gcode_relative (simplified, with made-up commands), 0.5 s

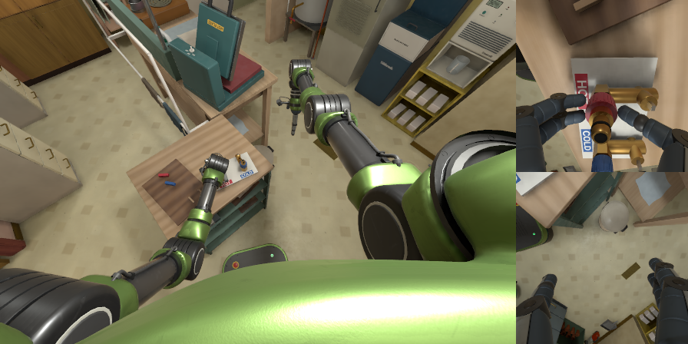R 689 -327 202, 10 -2 -100, 97 -21 10, 126, tips 0 -75 146, 12 74 147, -12 74 147. L 549 61 54, -1 -1 -100, 99 13 -1, 39, tips 0 28 129, 12 -28 131, -12 -28 131. Base. Camera 96 -16 956, 42 -10 -90, -23 -97 0

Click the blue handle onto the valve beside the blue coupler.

T2 G91 G1 X-0.8 Y1.7 Z1.3 A0.3 B-0.1 C38.3 S39.3
